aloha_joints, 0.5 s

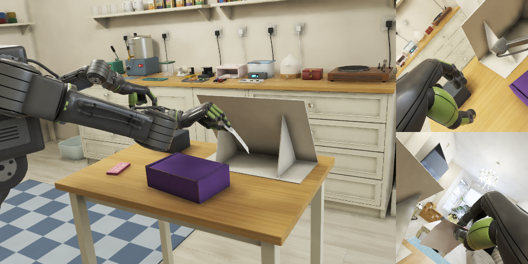R joints 62 11 -86 72 -25 -110 99, 632 -159 1004, 56 -60 -57, 39 -42 82, 0, tips 15 40 123, 17 51 125, 6 45 66, -10 41 58, -22 41 53. L joints 62 41 -65 119 28 -86 66, 522 140 1022, 22 0 -98, -98 0 -22, 47, tips 15 -16 124, 23 -78 125, 6 -78 126, -9 -40 66, -21 -39 60. Torso joints 473. Base. Camera -116 -1011 1335, 57 77 -29, 78 -62 -8
[1.084, 0.723, -1.131, 2.082, 0.489, -1.496, 1.161, 0.49, 0.015, -0.016, 0.124, 0.023, -0.078, 0.125, 0.006, -0.078, 0.126, -0.009, -0.040, 0.066, -0.021, -0.039, 0.060, 1.087, 0.188, -1.493, 1.260, -0.433, -1.913, 1.734, 0.00, 0.015, 0.040, 0.123, 0.017, 0.051, 0.125, 0.006, 0.045, 0.066, -0.010, 0.041, 0.058, -0.022, 0.041, 0.053, 0.473, 0.000, 0.000, 0.000]

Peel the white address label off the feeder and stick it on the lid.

[1.083, 0.723, -1.132, 2.081, 0.490, -1.491, 1.157, 0.49, 0.014, -0.017, 0.124, 0.023, -0.078, 0.125, 0.006, -0.078, 0.125, -0.010, -0.040, 0.066, -0.021, -0.039, 0.060, 1.085, 0.191, -1.494, 1.262, -0.433, -1.910, 1.734, 0.00, 0.015, 0.044, 0.122, 0.017, 0.046, 0.123, 0.006, 0.045, 0.066, -0.010, 0.041, 0.058, -0.021, 0.041, 0.053, 0.473, 0.000, -0.001, -0.001]
